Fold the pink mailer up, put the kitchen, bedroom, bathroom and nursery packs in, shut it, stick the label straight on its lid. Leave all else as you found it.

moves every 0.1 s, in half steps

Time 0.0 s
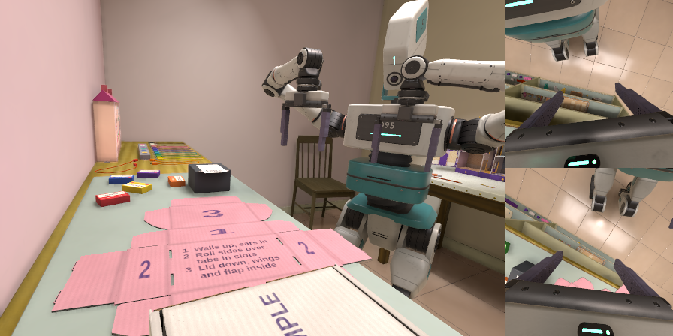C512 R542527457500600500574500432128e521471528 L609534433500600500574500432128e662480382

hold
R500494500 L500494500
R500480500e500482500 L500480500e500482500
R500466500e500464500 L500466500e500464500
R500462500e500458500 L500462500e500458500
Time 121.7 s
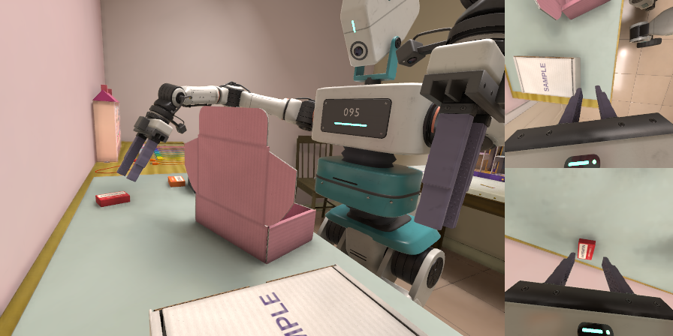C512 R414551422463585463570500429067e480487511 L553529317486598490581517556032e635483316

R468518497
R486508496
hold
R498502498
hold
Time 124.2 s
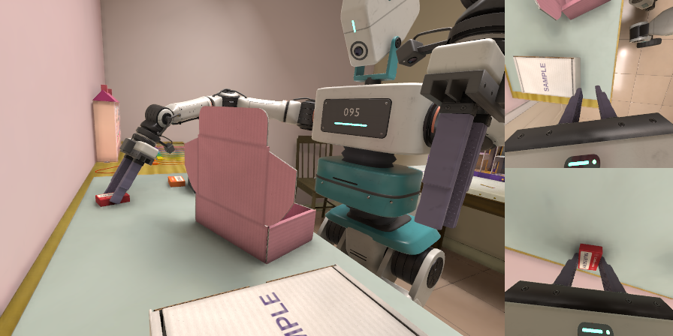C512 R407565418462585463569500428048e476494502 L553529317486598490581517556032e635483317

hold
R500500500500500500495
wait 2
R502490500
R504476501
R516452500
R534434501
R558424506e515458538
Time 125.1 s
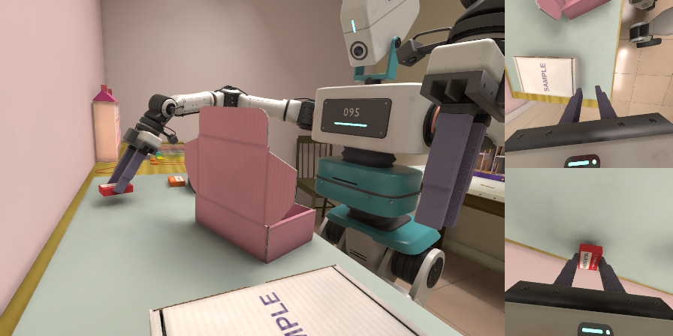C512 R411556418461585463569500428048e477490505 L553529317486599490581517556032e635483317

R580426507e518458543
R596440510e519470547
R607458512e520478545
R618478511e520484545
R624494512e517490537
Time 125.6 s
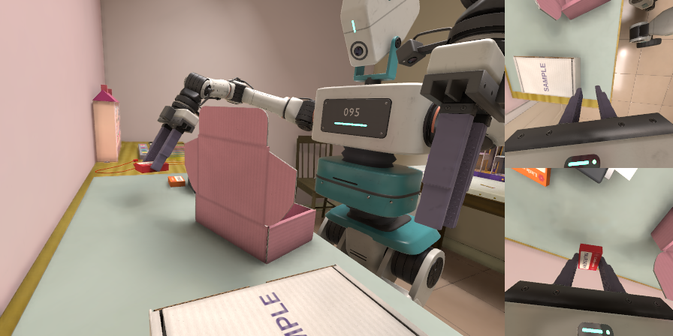C512 R437541420461584463569500428048e483482518 L553529317486599490581517556032e635483317

R626500508
R623502502
R616502482
R609502459500498498500
R599502433e484460413
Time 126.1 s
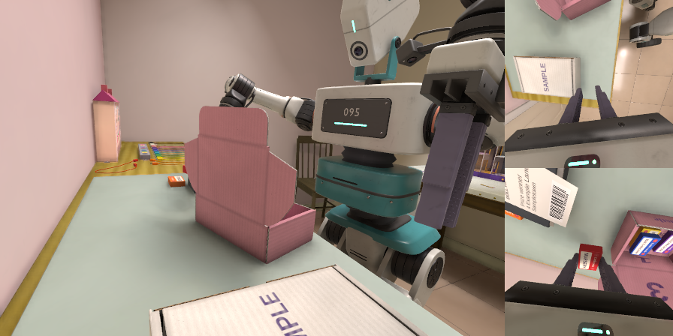C512 R469541417461584463569500428048e483478516 L553529317486598490581517556032e635483317

R593502416e486456387
R590500410e496458372
R588500408e504466371
R586500407e517474371
R586502409e526482376
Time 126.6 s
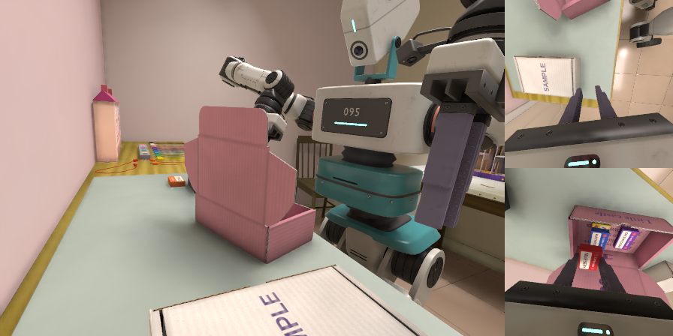C512 R493541393462585464569501428048e483467482 L553529317486598490581517556032e635483316

R578508418e530490389
R567512431
R543514454
R524514475
R510510489
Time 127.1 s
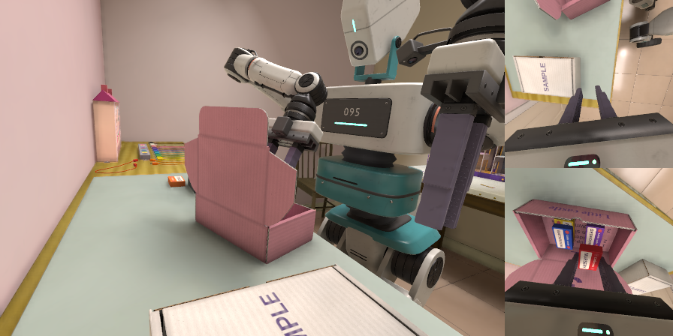C512 R508545377462585463569500428048e490467460 L553529317486598490581517556032e635483316

R503506496
R500502498
hold
hold
hold
R500516500
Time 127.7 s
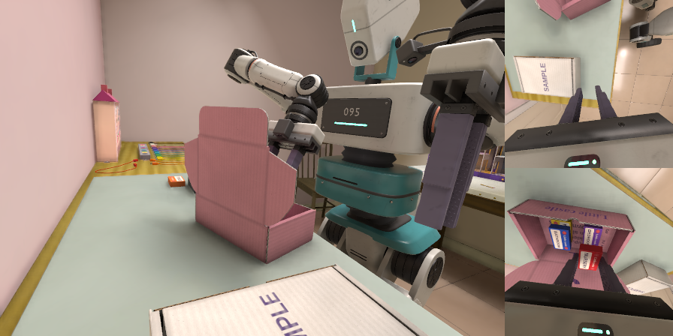C512 R508545377462585463570500428048e490467459 L553529317486598490581517556032e635483316

R500536500
R502554498
R502562498
R500550498
R500530500
